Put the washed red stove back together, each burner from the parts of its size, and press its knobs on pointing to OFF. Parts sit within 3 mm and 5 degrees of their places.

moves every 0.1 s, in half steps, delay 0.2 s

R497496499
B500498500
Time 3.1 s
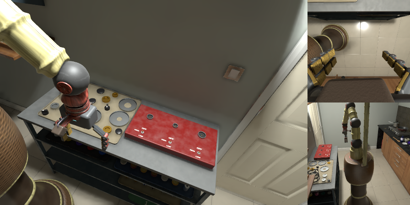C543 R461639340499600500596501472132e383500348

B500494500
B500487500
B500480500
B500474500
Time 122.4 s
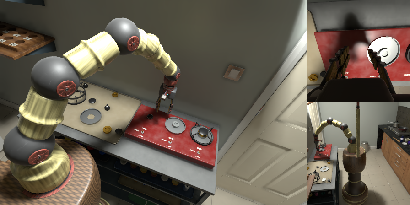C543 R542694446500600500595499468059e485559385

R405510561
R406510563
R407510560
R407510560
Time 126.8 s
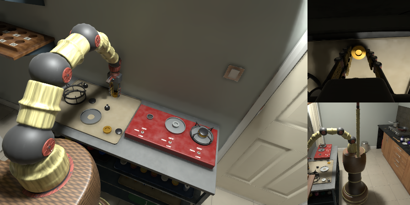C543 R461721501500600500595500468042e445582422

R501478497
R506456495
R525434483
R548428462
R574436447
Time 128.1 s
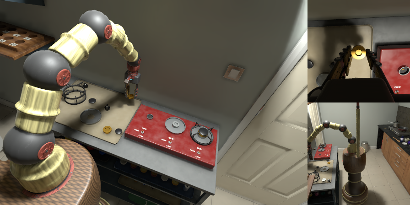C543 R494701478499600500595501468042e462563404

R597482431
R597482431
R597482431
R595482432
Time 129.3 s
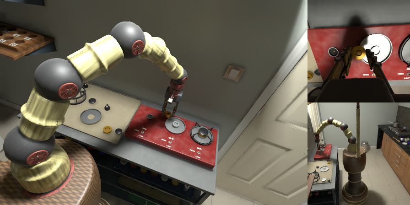C543 R555693437499600500595501468042e491561381

R525516478
R505510493
hold
hold
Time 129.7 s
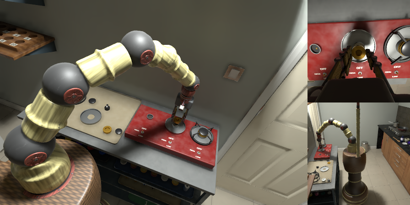C543 R566695429499600500595501468042e498565378

hold
hold
hold
R496496500
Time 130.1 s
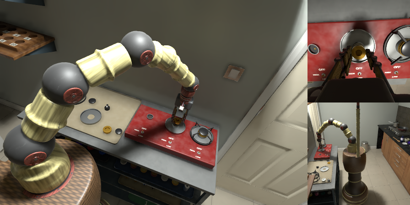C543 R567696429500600500595500468042e498565378

hold
hold
hold
R496508500
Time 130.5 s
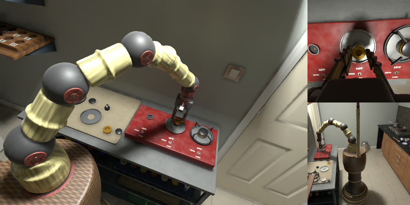C543 R567696429499600500595501468042e498565378

R496518500
R495522498
R499514498
R497510499
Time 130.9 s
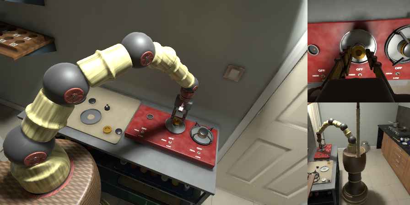C543 R566699429499600500595501468042e498566379

R497508499
hold
hold
hold
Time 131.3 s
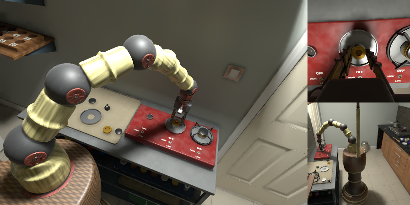C543 R566702429499600500595501468042e499568380

R496498497499500498513
hold
hold
hold
hold
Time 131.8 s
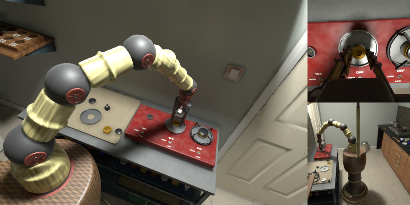C543 R566702429500600500595500468042e499568380

hold
hold
hold
R497486499
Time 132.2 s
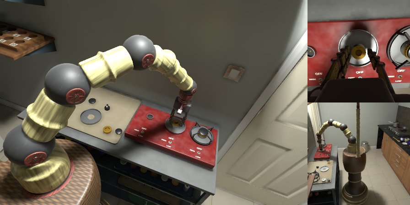C543 R566702429500600500595500468055e499568380

R499470498
R489450496500500500496
R472432494500502500500
R445438492500510500500
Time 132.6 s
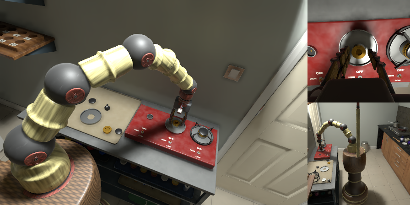C543 R566700429500600500595500468055e498567379

R416460489500524500500
R394488486501536502500
R391502488501548502500
R391510488501556502500
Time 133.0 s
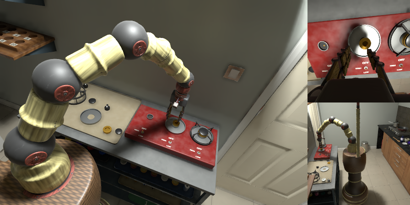C543 R556690428501600500592499461051e490556376

R390512486499558503500
R390510486499558503500
R390510486501558502500
R389512484501558502500
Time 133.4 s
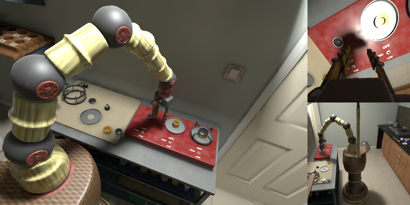C543 R534692425501600500572500430051e479548374

R389512484501558502500
R392514485501558502500
R392518485501558502500
R393524487502554504500
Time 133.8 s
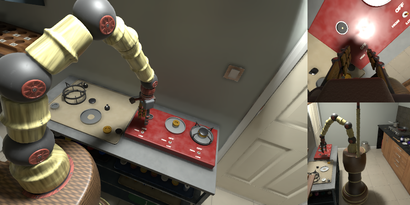C543 R512695423501600500538500407051e468543373

R395530488502548504500
R407538489499538503500
R423546490499524503500
R449548492501510502500
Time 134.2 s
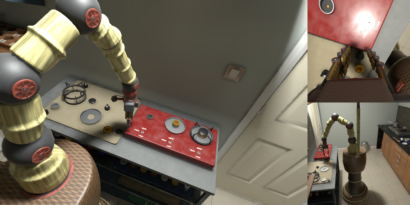C543 R491700420501600500501500400051e459542374

R474542493
R492526497
hold
hold
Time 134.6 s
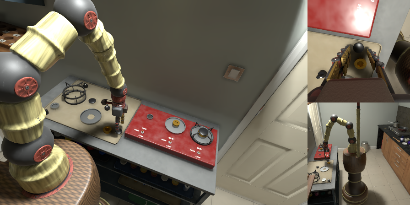C543 R479710419501600500490500401051e456546379

R501496497
hold
hold
hold
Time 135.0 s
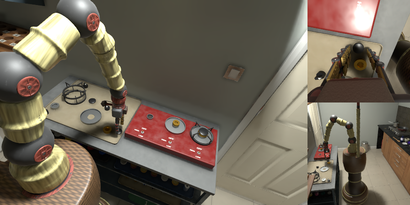C543 R479711419500600500490500401051e457547380

R501498497
hold
R501498497
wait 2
R500510500
R498522501
R498536501
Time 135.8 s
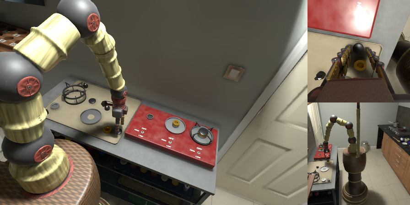C543 R479711418500600500490500401051e457547380

R498536501
R498532496
R499518498500502500480
R501508497
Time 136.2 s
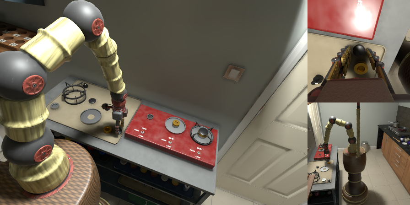C543 R479718419500600500490500401051e459552384

R499502498502500499500
R499500498
hold
hold
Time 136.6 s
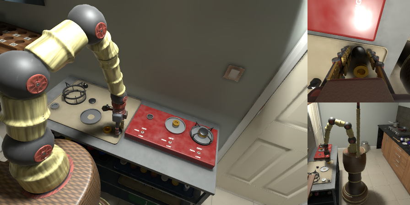C543 R479721419500600500489500401047e460554385

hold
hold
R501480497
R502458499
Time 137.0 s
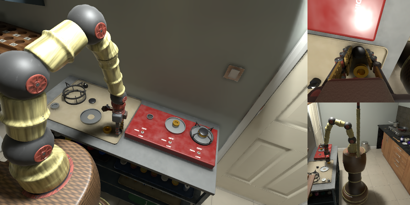C543 R479721419500600500489500401040e460554385

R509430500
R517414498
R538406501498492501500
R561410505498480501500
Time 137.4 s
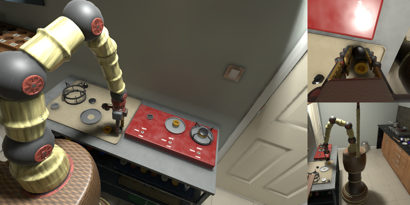C543 R480714419500600501490501401040e458549381

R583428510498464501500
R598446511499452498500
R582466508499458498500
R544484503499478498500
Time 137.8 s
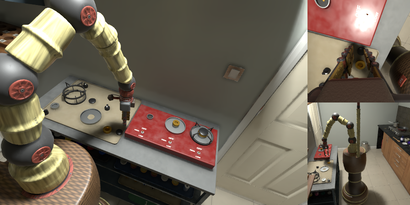C543 R491697420500600501503501400031e458540372

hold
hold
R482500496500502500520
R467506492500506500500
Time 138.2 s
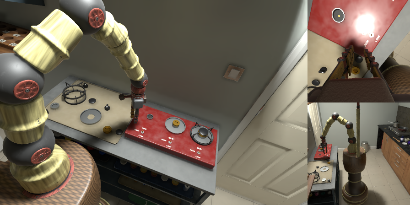C543 R502693422500600500522500402031e462540371

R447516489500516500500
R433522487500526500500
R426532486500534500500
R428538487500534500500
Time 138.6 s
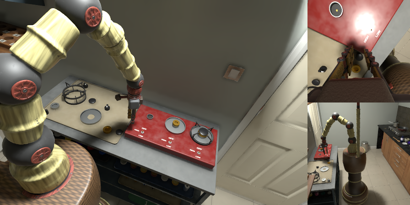C543 R496695421500600500517500401034e460540371

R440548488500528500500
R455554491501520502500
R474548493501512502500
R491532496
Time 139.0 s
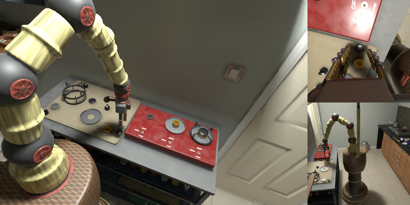C543 R482703418501600500494500400051e456542375

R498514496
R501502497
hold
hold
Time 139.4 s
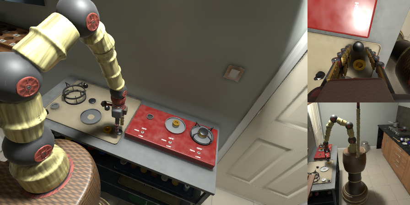C543 R479711417500600500489500401051e457546379

R502510499
R504524500
R504536500
R504538498
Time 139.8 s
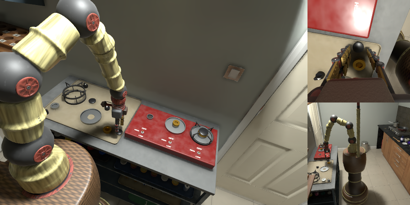C543 R479712417500600500489500401051e457547379

R501530497
R498520496502498499480
R499508498
R499504498
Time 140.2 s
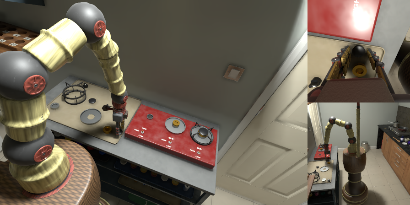C543 R480719417500600500489499401051e460553384

hold
hold
hold
hold
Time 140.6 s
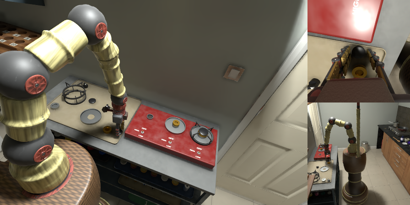C543 R480721417500600500490500401049e461554385

hold
hold
R499478498
R501458497
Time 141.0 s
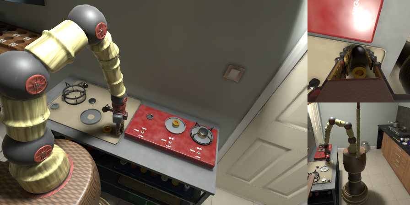C543 R480721418500600500490500401040e461554385

R506430499
R513414498500498500500
R533406503498490501500
R556412505498478501500
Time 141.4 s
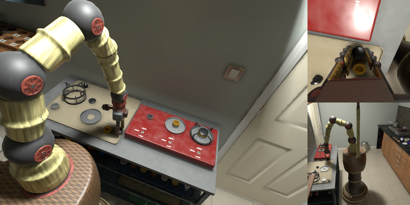C543 R480714417500600501490501401040e459549380

R584436511498462501500
R603460513499450498500
R610478514499444498500
R612482513499442498500
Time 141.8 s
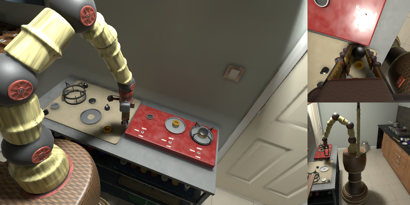C543 R491697419500600501505501400040e458540372

R611484511499442498500
R609484512500442496500
R607484513500440496500
R608482515501440497500
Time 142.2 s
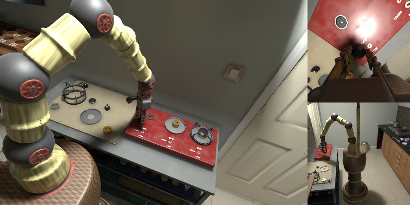C543 R513694422499600500544500410040e469544373

R608484515501442497500
R610484514501442497500
R609488512501446497500
R605488512501452497500
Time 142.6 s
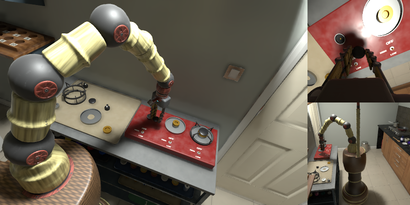C543 R536692425499600500576501436040e480549374

R598494511501466497500
R583500510501478497500
R553510507499490498500
R526516503
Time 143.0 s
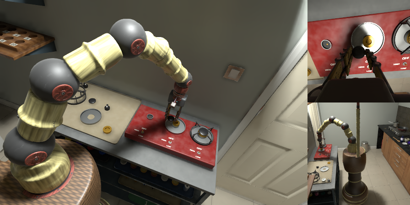C543 R558690428499600500593501464040e492557376

R505512502
hold
R497494499
hold
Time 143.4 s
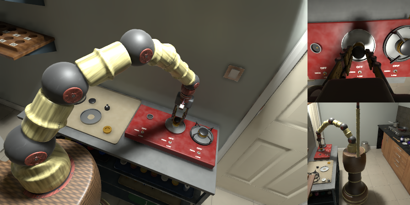C543 R566694429499600500595500469040e497563378

hold
hold
R495494498
hold
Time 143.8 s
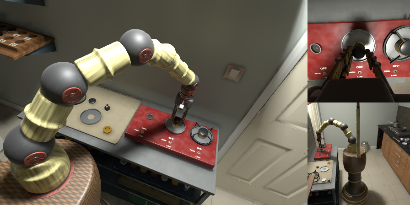C543 R566694429500600500595500468040e497563378

hold
hold
hold
R500508500
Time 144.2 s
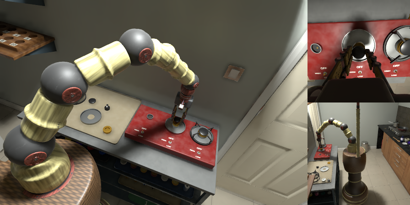C543 R566693429500600500595500468040e496563378

R500520500
R499522498
R499516498
R496510497
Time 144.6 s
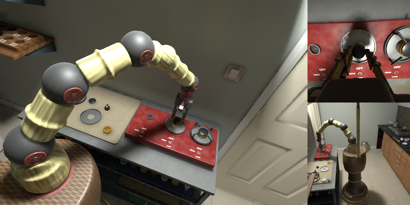C543 R566697430500600500595500468040e497565379

R496508497
hold
R497498499
hold
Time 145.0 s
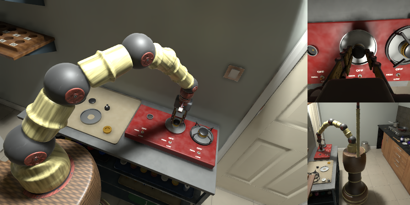C543 R566699429500600500595500468040e498566379

hold
R496498497500500500513
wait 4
R497496499
hold
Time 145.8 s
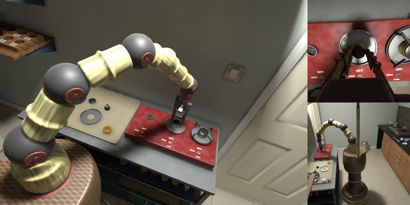C543 R566700429500600500595500468043e498567379

hold
R497486499
R497468499
R481450503502500499473
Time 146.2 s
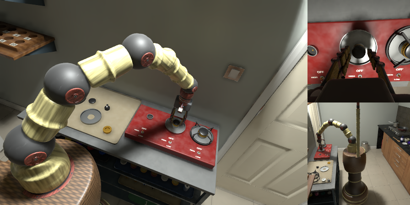C543 R566700430500600500595500468053e498567379

R453442508
R421452517
R398470524500502500500
R388486527
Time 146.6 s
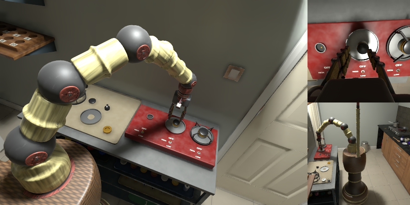C543 R561691431500600501595500468053e494561378

R387494528498504501500
R387494528499504503500
R386496526501506502500
R386494526501506502500
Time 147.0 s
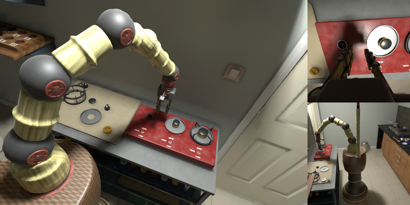C543 R538688437501600500594499466031e482552379

R384494527501506502500
R384494527501506502500
R386496526501506502500
R386494526501506502500
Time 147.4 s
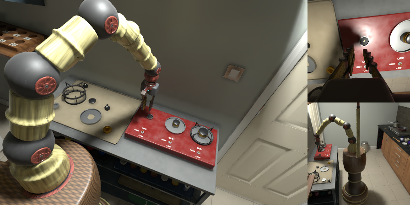C543 R515688442501600500593499462026e470547381

R386496526
R384496527499504503500
R387496528499506503500
R387494528501506502500
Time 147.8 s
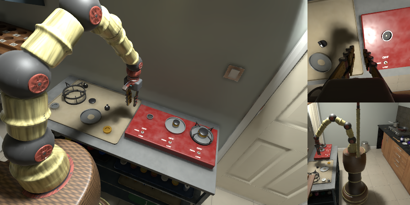C543 R492688448501600500591499459026e458543382

R388494527501506502500
R387494525501506502500
R387496525501506502500
R387494528502506504500
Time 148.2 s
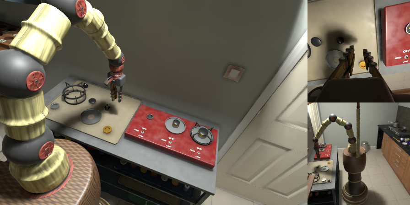C543 R469687454501600500589499455026e447541384

R387494528502506504500
R388494527501506502500
R390496526501506502500
R388496527
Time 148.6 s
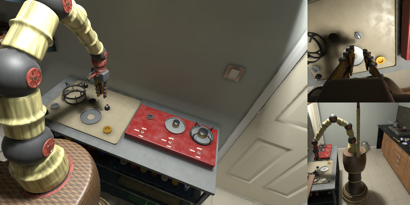C543 R446687459501600500587499451026e436541387

R388496527500506504500
R388494527499506503500
R389494529501506502500
R389496525
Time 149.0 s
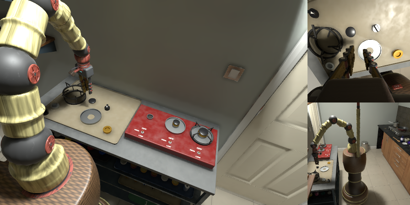C543 R423687465501600500585499448026e426542390

R389498525502502504500
R394502525502502504500
R404504524501502502500
R426510517
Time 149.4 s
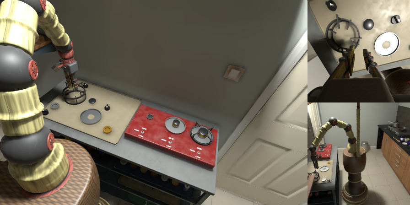C543 R400687471501600500584499446026e415545393

R453516513
R478514505
hold
hold
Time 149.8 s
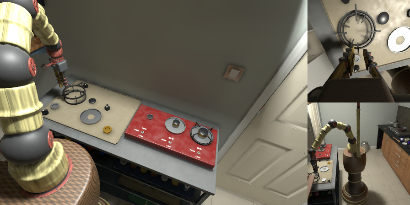C543 R386690474501600500584499445026e407550397

R503496496
hold
hold
hold
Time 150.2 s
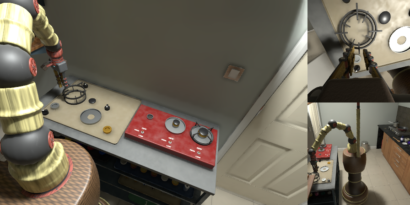C543 R386690474501600500584500445026e406551398

R505496497
hold
hold
hold
R501510497
